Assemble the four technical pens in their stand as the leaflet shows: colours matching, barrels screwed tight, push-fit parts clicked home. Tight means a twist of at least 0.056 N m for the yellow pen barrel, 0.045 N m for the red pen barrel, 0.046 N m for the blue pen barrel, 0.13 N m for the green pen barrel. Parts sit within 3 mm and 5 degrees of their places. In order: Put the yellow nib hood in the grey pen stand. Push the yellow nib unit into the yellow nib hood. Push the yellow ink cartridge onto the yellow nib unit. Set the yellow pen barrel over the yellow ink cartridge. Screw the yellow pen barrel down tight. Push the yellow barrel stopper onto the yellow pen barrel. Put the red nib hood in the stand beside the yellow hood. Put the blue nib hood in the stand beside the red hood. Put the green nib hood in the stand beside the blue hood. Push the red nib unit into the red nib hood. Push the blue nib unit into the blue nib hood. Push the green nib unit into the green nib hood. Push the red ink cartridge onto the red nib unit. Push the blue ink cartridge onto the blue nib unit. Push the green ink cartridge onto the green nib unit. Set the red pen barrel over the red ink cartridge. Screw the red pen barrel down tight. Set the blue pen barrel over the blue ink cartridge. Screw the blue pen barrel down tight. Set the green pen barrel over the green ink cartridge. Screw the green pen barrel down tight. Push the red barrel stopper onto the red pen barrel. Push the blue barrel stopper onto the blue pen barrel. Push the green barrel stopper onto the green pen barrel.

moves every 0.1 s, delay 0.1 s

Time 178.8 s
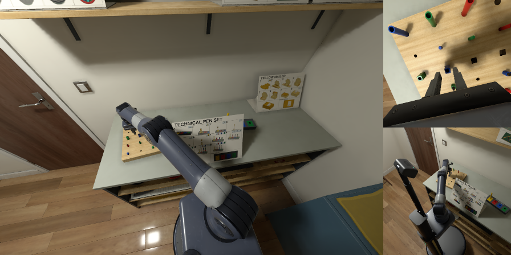C549 R407675385497599510595500530030e470593325 E491549

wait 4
R501507499
R501515500
R501516500
R501512499
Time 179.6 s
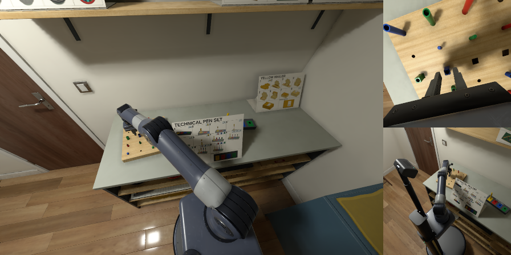C549 R407679385497599510595500530030e469595325 E491549

R501506499
hold
hold
R501498499500500500470
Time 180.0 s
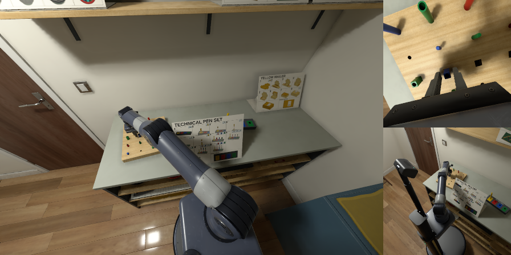C549 R407682385497599510595500530030e469597325 E491549

hold
R501499499
hold
hold
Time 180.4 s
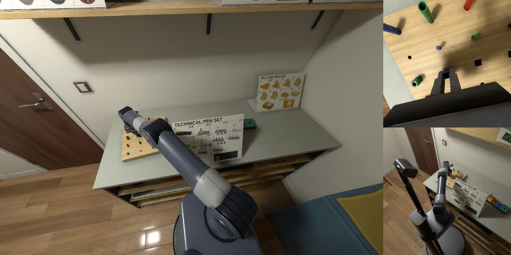C549 R407682385497599510595500530014e469597325 E491549

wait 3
R501489499
R501479499
R502472500
R503472499
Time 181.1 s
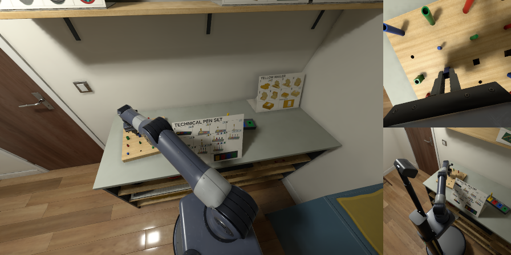C549 R407678385497599510595500530014e469595325 E491549

R504469500
R505468500
R508466500
R512465500500501500500
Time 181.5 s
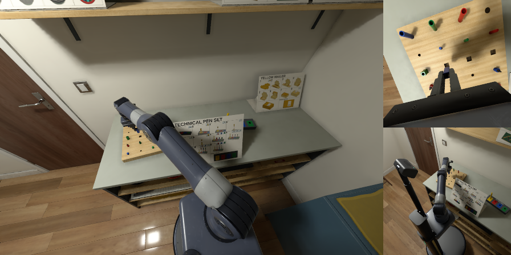C549 R408665386497599510595500530014e471587324 E491549

R519466502
R526468504500501500500
R536474506500501500500
R544482506500502500500
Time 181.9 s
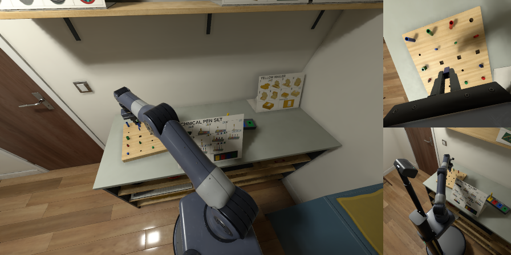C549 R416651387497599510596500529014e477575323 E491549

R551490508
R553496508500502499500
R555499509500502499500
R554499508500502500500
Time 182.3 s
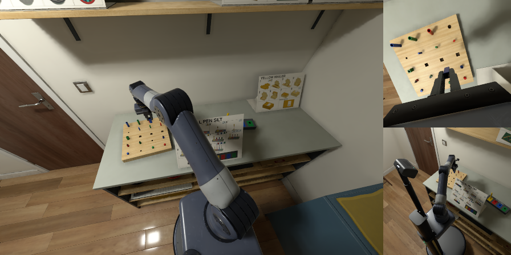C549 R437646391497599510596500526014e489561322 E491549

R554499508500502500500
R554499508500502500500
R554499509500502500500
R554499509500502499500
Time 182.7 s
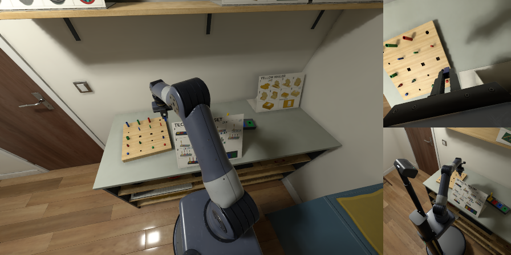C549 R460646395497599510597500523014e501553322 E491549

R554499508500502499500
R553499508500502500500
R554499508500502500500
R554499508500502500500
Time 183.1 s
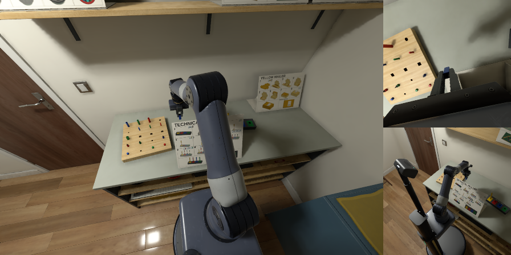C549 R484646400498599510598500521014e512549323 E491549

R554499509500502499500
R554499509500502499500
R554499508500502500500
R555499508500502500500
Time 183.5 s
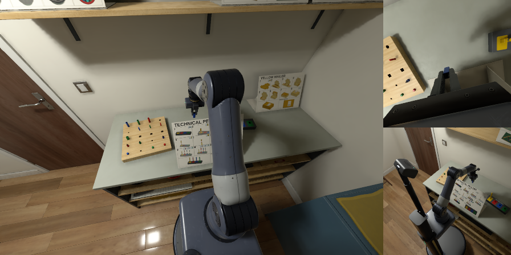C549 R507646404498599510598500518014e523548325 E491549

R554499508500502499500
R554499509500502499500
R554499508501502500500
R553500508501502500500
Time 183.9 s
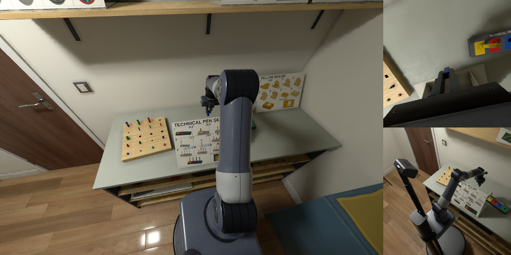C549 R531646409499600510599500515014e533549327 E491549

R553500508500502499500
R553499508500502499500
R553499508500502500500
R553499509500502500500
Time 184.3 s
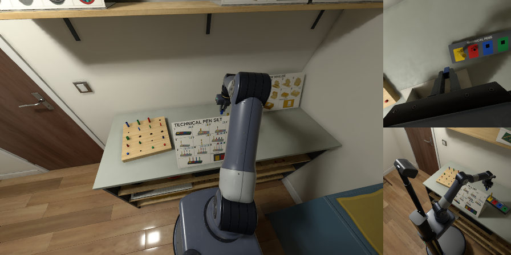C549 R551646412499599510599500512014e544552330 E491549

R553500509500502500500
R552501508500502499500
R550506508500502499500
R547513507501502500500
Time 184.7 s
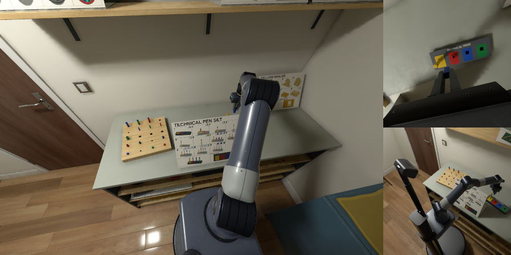C549 R575646417499599510600500509014e555560334 E491549

R537523505501502500500
R528531504
R518535503
R512536501
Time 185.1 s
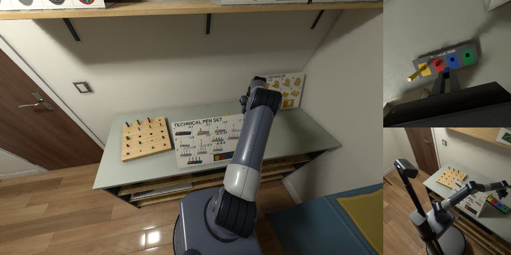C549 R594656420499599510600500507014e565572339 E491549

R507535500
R504533500
R502525500
R500516499
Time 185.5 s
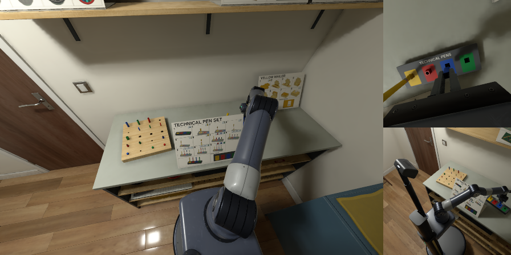C549 R598672421499599510600500507014e568582343 E491549

R500507499
hold
hold
hold
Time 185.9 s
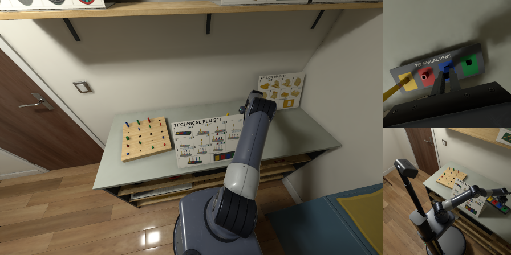C549 R598677421499599511600500506014e568584343 E491549

hold
R499499499
R498499499
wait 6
R500502499500501500500
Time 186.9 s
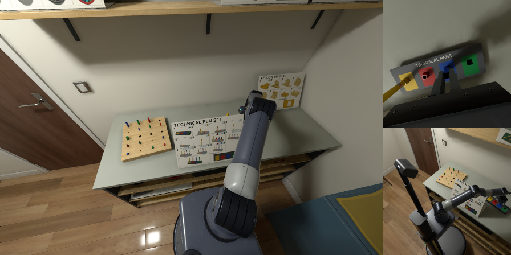C549 R598677421499599510600500507014e568584344 E491549

R500506499
R500506499
R500505499
R500506499
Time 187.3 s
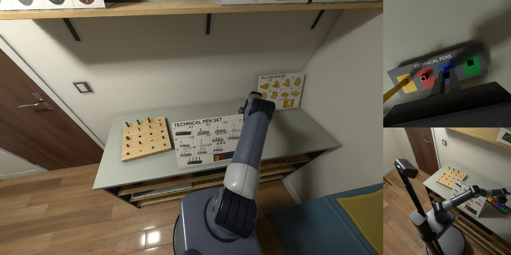C549 R598679421499599510600500506014e568585344 E491549

R500508499
R500508499
R500507499
R499505499
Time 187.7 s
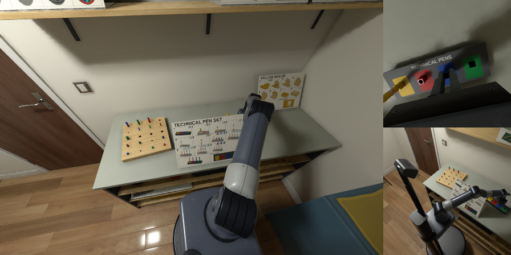C549 R598683421499599510600500506014e569587345 E491549

R499503499
R500501499
hold
hold
R500501499500500500516
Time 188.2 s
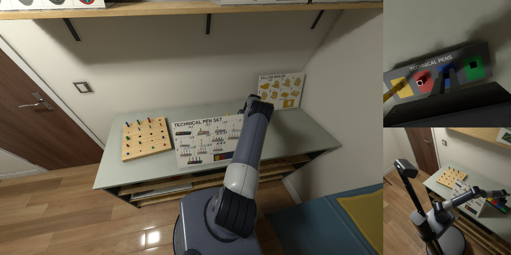C549 R598684421499599510600500506014e569588345 E491549

hold
hold
hold
hold
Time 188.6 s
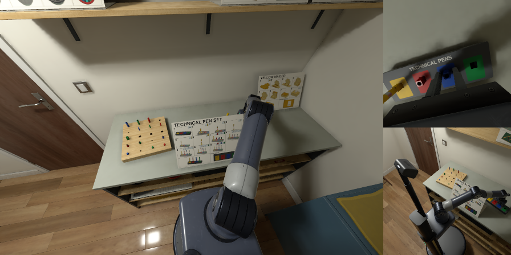C549 R598685421499599510600500506030e569589345 E491549

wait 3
R500487499
R500475499
R499468498
R498467498
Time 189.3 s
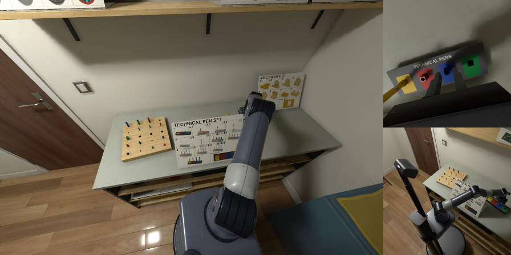C549 R598678421499599510600500506030e568586344 E491549

R497465499
R495464498
R492462497
R489461497
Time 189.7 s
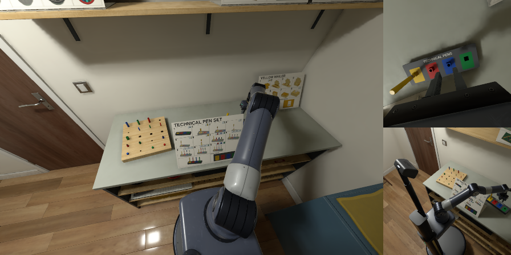C549 R597662421499599511600500506030e566577341 E491549

R483461496501499500500
R476464494
R465471492501499500500
R457481491502498500500
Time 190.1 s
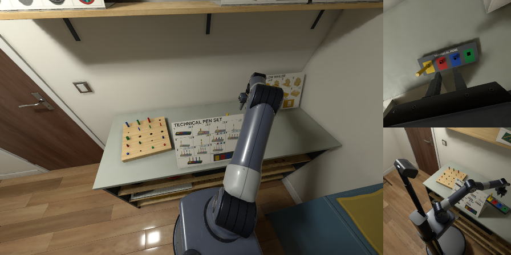C549 R590648420499599511600500506030e561566336 E491549

R451489490502498500500
R448496490502498501500
R448499490
R448499489501498500500
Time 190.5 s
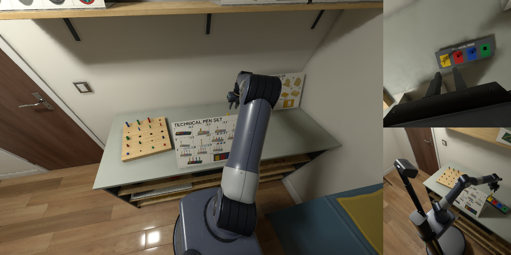C549 R569643416499599514600500509030e551554330 E491549

R448499489502498500500
R447500489502498501500
R448499489502498501500
R447499489502498501500
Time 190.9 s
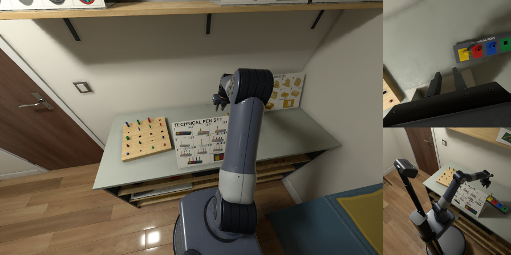C549 R546643411498599517599500512030e540547325 E491549

R448499489502498501500
R448499490502498501500
R449499490502498500500
R448499490502498500500
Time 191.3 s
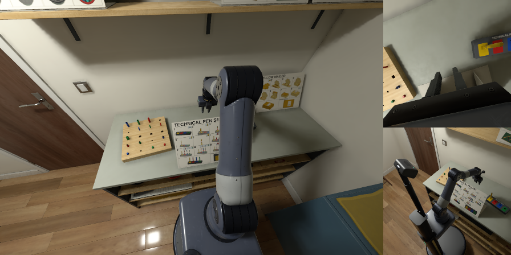C549 R523643406497598520599500515030e530544321 E491549

R448499489502498501500
R448499489
R448499489502499501500
R448499490502498501500
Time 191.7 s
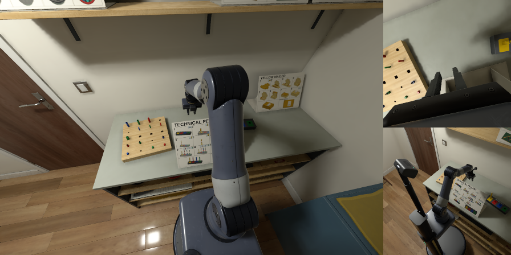C549 R497643401497597522599499517030e521543318 E491549

R448499490502498501500
R448499490502498501500
R449499490502498501500
R448499489502498501500
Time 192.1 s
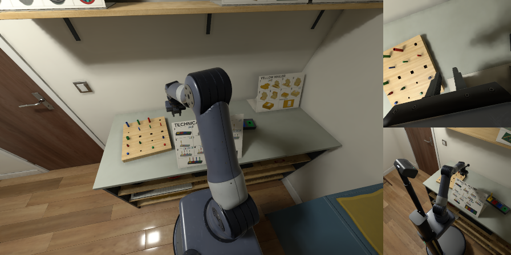C549 R473643397495597525598499520030e511544316 E491549

R448499489502498501500
R449500490502498501500
R449499490502498501500
R448499490502498501500
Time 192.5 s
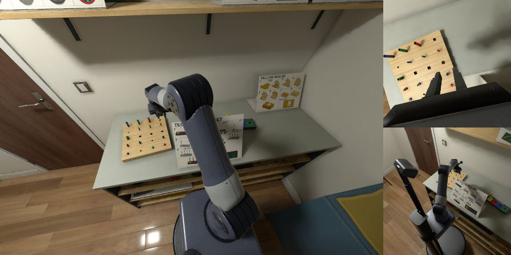C549 R450643392494596528597499523030e500547315 E491549

R449499490502498501500
R449499490502498501500
R448499489502498501500
R449499489502498501500
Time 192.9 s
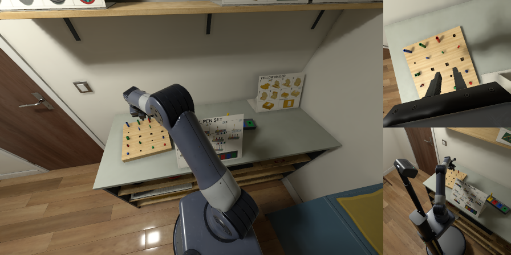C549 R427643388492595530597499525030e488554314 E491549

R450499490502498501500
R449500490
R452508491502499501500
R459517492502498501500
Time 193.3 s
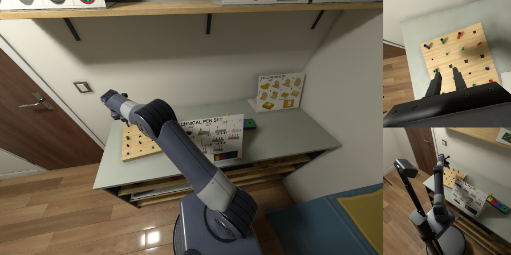C549 R404643383491594532596499528030e476565313 E491549

R468525493
R476531495501499501500
R484535497
R490535497501499501500
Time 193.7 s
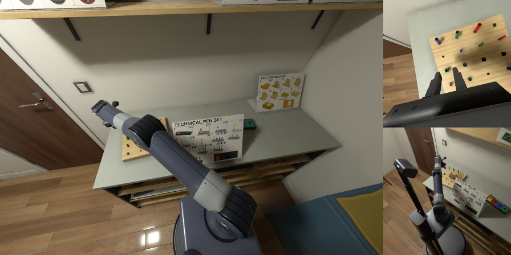C549 R390656380490594534596499529030e466581314 E491549

R495534498
R498532499
R499525499
R500516499
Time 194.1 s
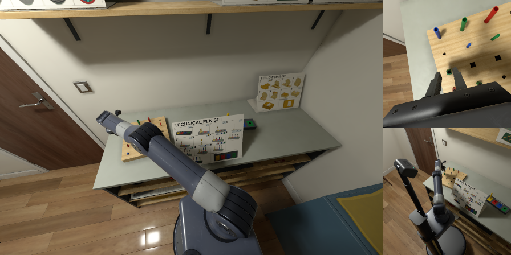C549 R388671380490593534595500530030e462591314 E491549

R501507499
hold
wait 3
R502499500
R503499500
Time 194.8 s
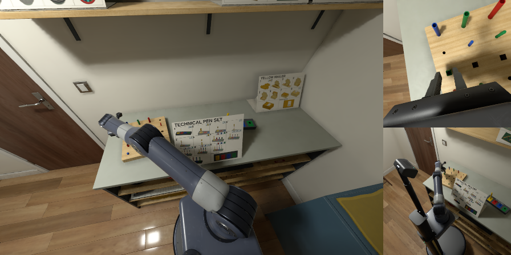C549 R388674380489593534595500530030e462594315 E491549

hold
hold
hold
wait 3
R501507499
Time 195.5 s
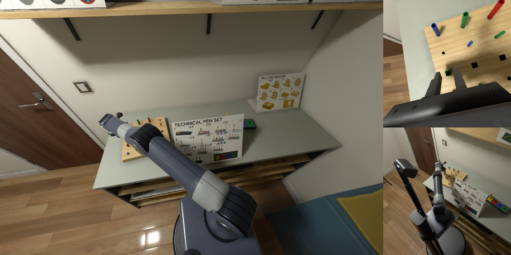C549 R388674380489593534595500530030e462593315 E491549

R501515499
R501516499500501500500
R501512499
R501506499
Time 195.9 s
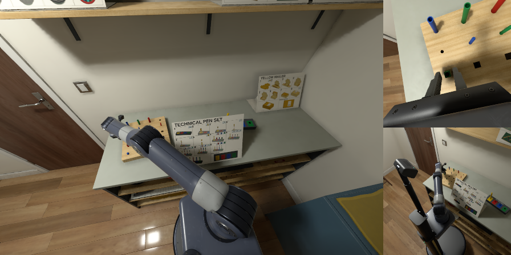C549 R388681380490593534596500529030e461597315 E491549

hold
hold
R501498499500500500470
hold
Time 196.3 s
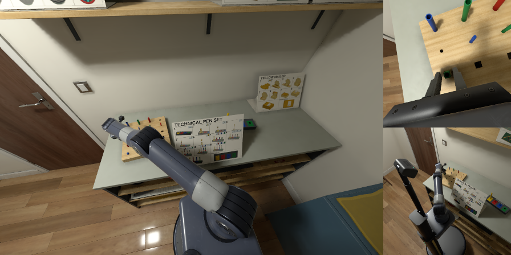C549 R388682380490593534596500529030e461598315 E491549

hold
hold
hold
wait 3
R502489499
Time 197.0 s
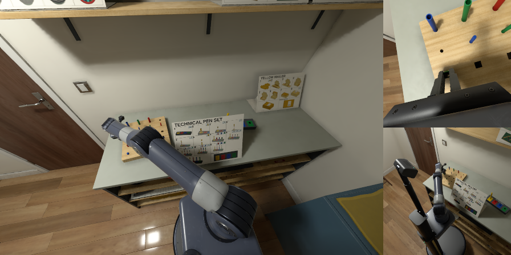C549 R388681380490593534596500529014e461598315 E491549

R502479499
R501472500
R502472499
R503469500
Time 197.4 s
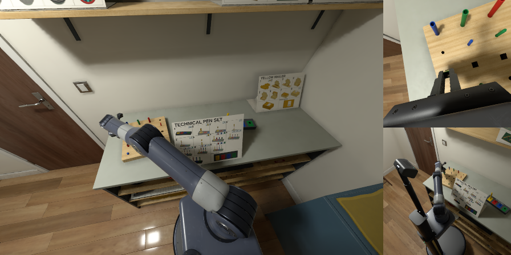C549 R388676380490593534596500529014e462593315 E491549

R505468500
R506467500
R508466500
R512465501
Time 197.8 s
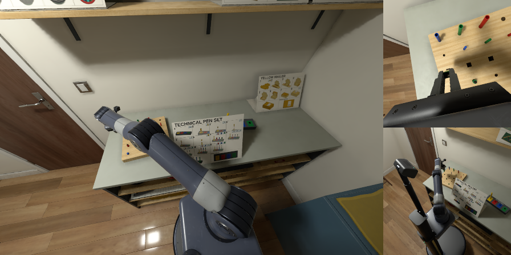C549 R389663380490593534596500529014e464585314 E491549

R517464502
R524466503500501500500
R532470504
R542480506500501500500
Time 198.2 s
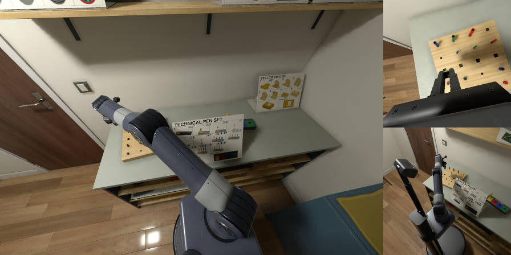C549 R397646382490593534596500529014e470572313 E491549

R550489508500502500500
R554495509
R555498508500502500500
R555499508
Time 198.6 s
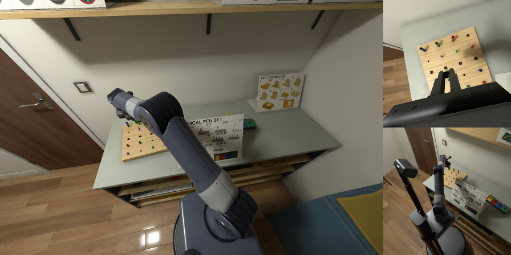C549 R417640385490593535596500527014e483557312 E491549

R554499508500502500500
R555499509
R555499509500502499500
R554499508
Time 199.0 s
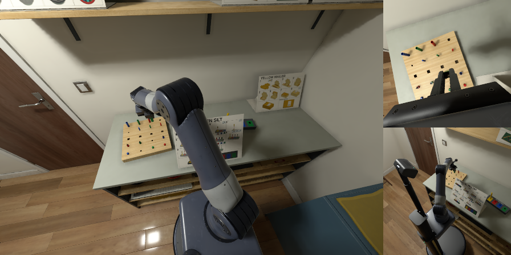C549 R441640390491593535597501524014e496547311 E491549

R554500508500502499500
R555499509
R555499509500502500500
R555499509
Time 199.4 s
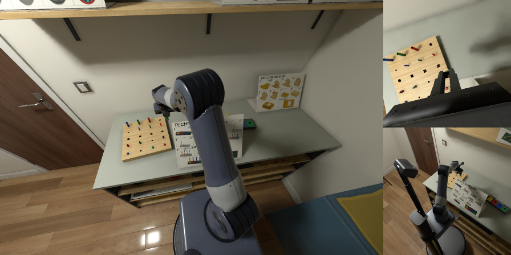C549 R461640394492593535598500522014e507542311 E491549

R554500509500502500500
R554499508
R554499508500502500500
R554499509
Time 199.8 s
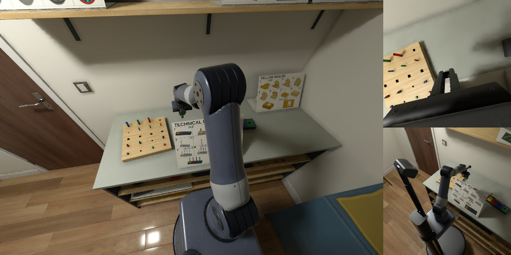C549 R488640399493593535598500520014e517539311 E491549

R554500509500502499500
R554500509
R553499508500502500500
R554499509
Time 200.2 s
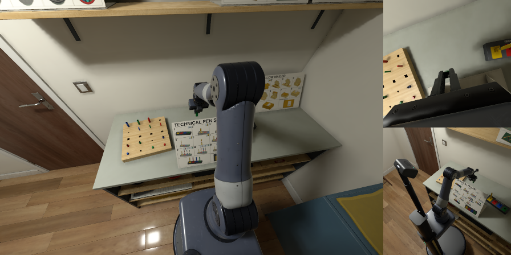C549 R508640403494593536599500517014e527538313 E491549

R554499509500502499500
R554500508
R554499508500502500500
R554499509500502500500
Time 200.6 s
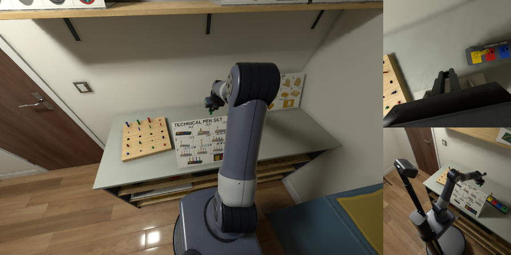C549 R535640408495593536599500515014e536539315 E491549

R554500509
R554500509500502499500
R554499508
R554499509500502500500
